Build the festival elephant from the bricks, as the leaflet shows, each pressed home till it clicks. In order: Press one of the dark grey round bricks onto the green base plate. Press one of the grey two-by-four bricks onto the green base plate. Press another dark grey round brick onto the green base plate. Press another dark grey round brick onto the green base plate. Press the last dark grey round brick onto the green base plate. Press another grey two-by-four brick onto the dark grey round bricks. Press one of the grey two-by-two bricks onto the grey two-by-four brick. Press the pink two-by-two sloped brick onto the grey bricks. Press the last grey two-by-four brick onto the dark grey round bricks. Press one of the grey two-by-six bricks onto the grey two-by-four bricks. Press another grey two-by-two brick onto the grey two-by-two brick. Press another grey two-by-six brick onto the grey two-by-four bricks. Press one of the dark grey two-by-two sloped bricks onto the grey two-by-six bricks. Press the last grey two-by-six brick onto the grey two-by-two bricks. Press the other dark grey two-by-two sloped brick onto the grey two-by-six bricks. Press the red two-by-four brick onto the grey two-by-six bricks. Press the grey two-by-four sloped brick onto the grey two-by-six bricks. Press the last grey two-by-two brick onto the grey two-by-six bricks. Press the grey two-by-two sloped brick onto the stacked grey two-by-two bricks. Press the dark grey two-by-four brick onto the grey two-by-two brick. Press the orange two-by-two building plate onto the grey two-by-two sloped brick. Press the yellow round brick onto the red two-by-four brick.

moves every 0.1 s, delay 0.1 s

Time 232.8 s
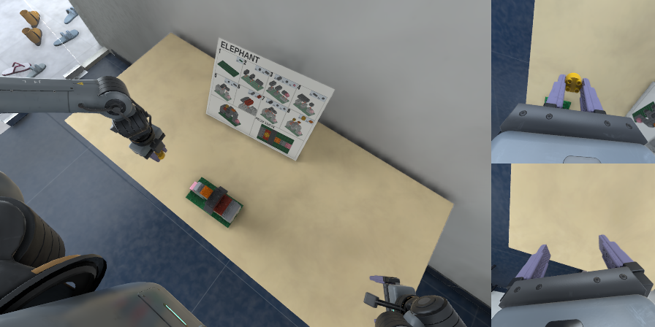C568 R590685223500600500508500600094e527650162 L430683330500600500550500587030e373573314

L545488466500502500500e527509523
L545489466500502500500e535508527
L546490467500503500500e543507530
L545492466e549510529
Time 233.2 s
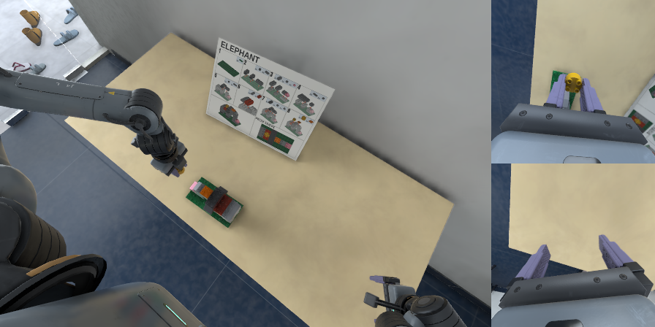C568 R590684223500600500508500600094e527650162 L450678314500600501553499585030e388577325

L545495466499502500500e557512526
L545498465499502500500
L545500466499502500500e568510518
L541503469500502500500e570500514
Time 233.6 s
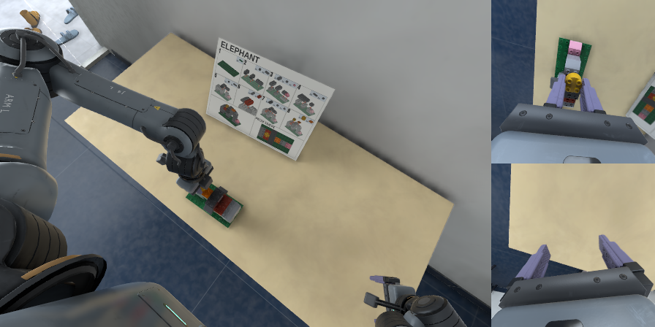C568 R590684223500600500508500600094e527650162 L473676297500600500556500583030e416582335

L530509478e554500507
L518514486500501500500
L507514493
L502512499
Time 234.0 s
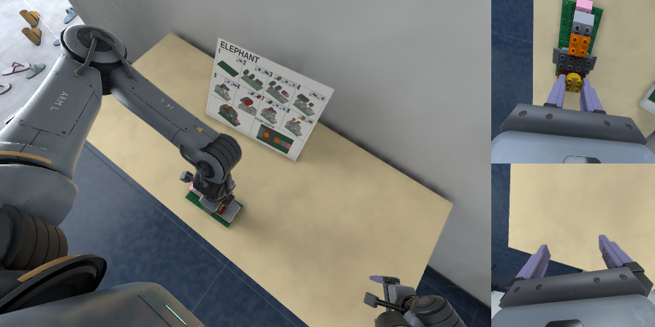C568 R590685223500600500508500600094e527650162 L482681290499600500557500582030e433584336

L500508501
L500504500
L500503500
hold
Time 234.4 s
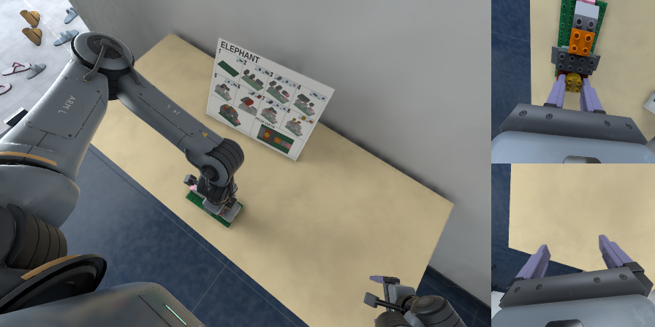C568 R590684223500600500508500600094e527650162 L482684290500600500557500582030e433586336

hold
L499501500
hold
L500500500
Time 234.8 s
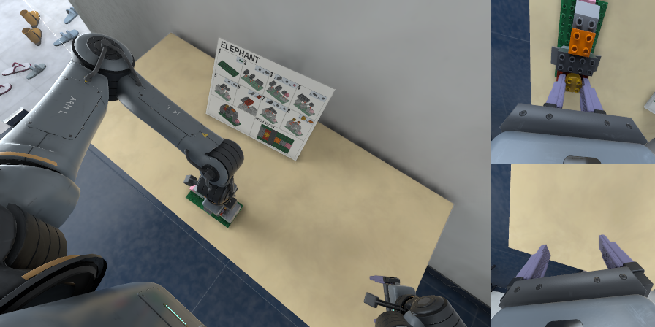C568 R590685223500600500508500600094e527650162 L482684290500600500557500582030e432586335

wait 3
L499500500
L498501500500499500500
L498502500
L499502500
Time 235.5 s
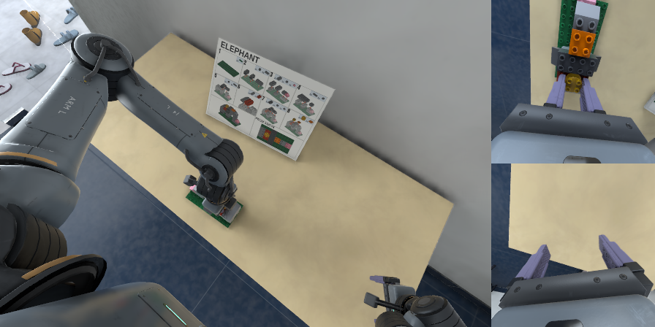C568 R590684223500600500508500600094e527650162 L481685290500600500556500583030e432586335

L500502500
L500503500
L500504500
L500505500
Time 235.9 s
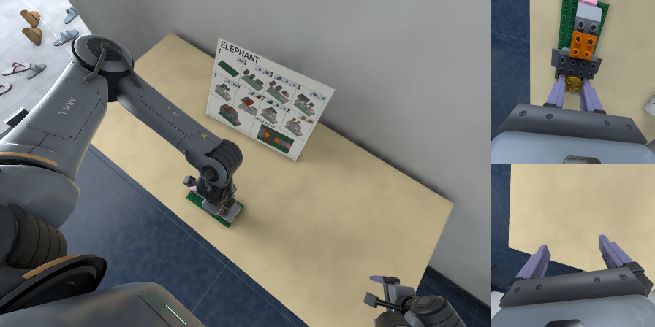C568 R590684223500600500508500600094e527650162 L481685290500600500556500583031e432587335

L500506500
L500507500
hold
hold
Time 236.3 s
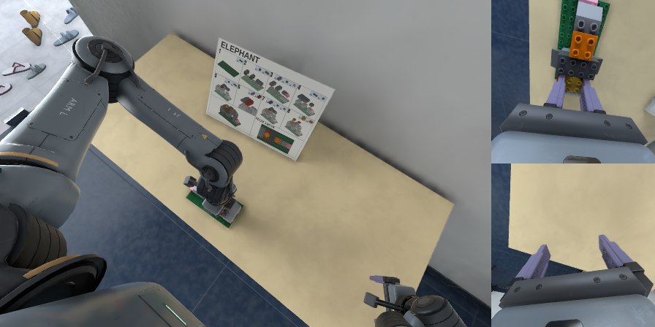C568 R590685223500600500508500600094e527650162 L481686290500600500556500583030e432587335

L500503500
L500500500500500500510
L500500500500500500508
hold
hold
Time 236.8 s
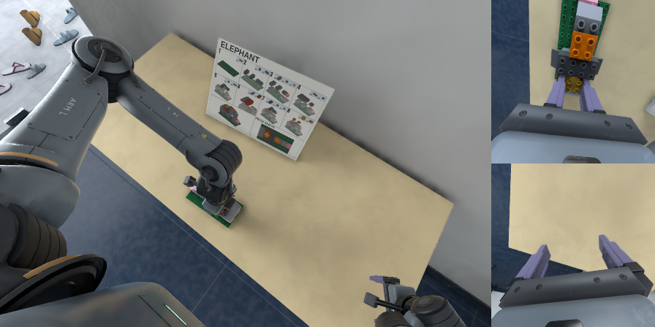C568 R590684223500600500508500600094e527650162 L481686290500600500556500583030e431587335

hold
hold
L500498500
L500489500
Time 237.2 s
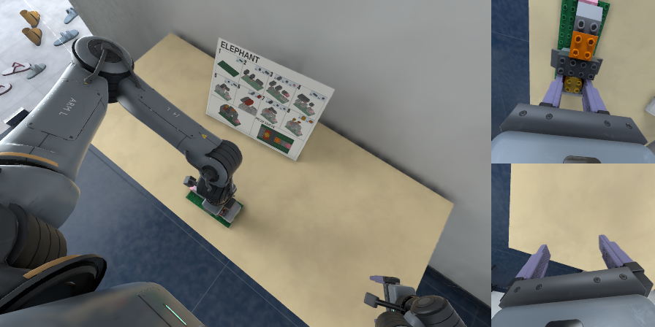C568 R590684223500600500508500600094e527650162 L481686290500600500556500583038e431587335

L499480501
L495479504
L489483508500500500532
L478486516
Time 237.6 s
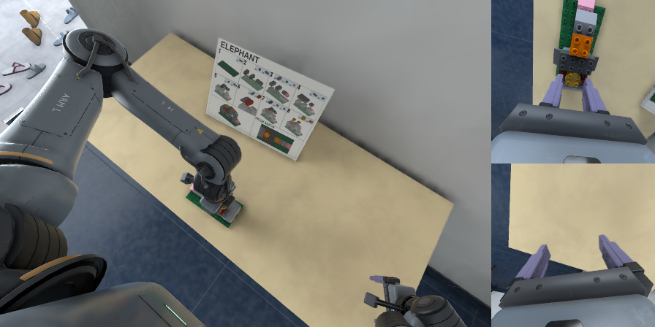C568 R590684223500600500508500600094e527650162 L479678292500600500556500583038e427582336

L469488523e451482497
L466490525
L468491524
L475493518
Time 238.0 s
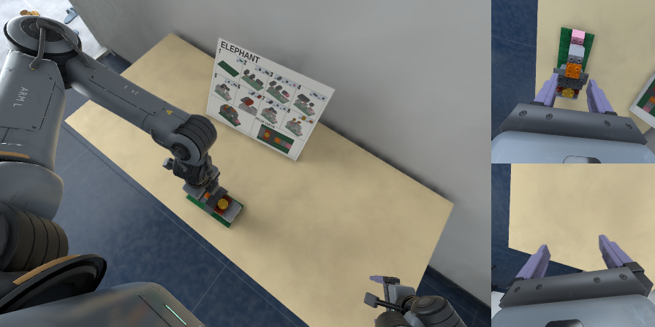C568 R590685223500600501508500600094e527650162 L465673303500600500556500583071e405575333

L483495513
L490497508
L494498505
hold
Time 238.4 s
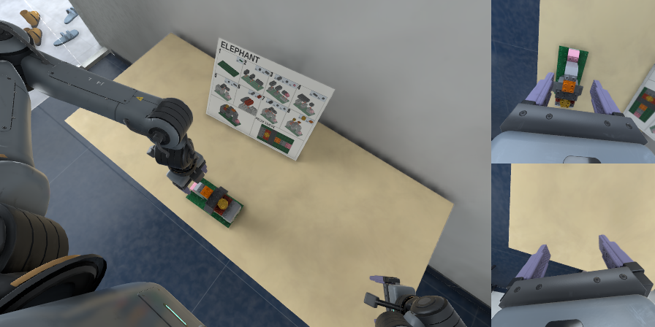C568 R590684223500600500508500600094e527650162 L460671307500600500556500583070e396574330

hold
hold
hold
hold
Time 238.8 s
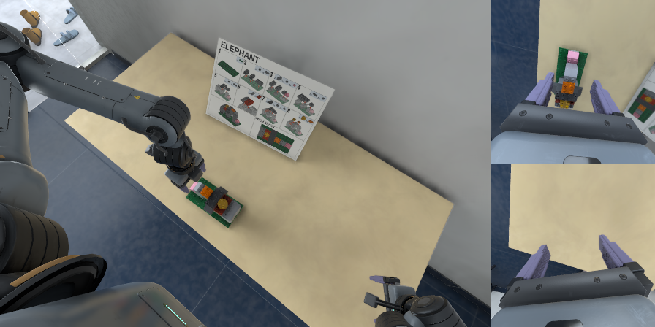C568 R590684223500600500508500600094e527650162 L460671307500600500556500583070e396574330

hold
hold
hold
hold
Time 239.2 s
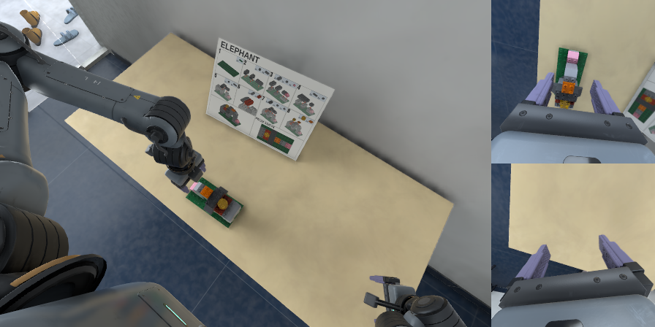C568 R590684223500600500508500600094e527650162 L460671307500600500556500583070e396574330

hold
hold
hold
hold
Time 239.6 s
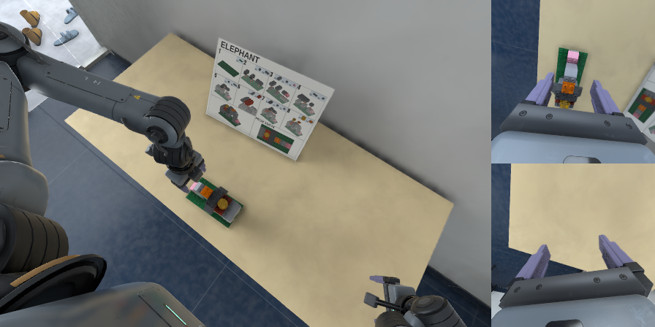C568 R590684223500600500508500600094e527650162 L460671307500600500556500583070e396574330

done
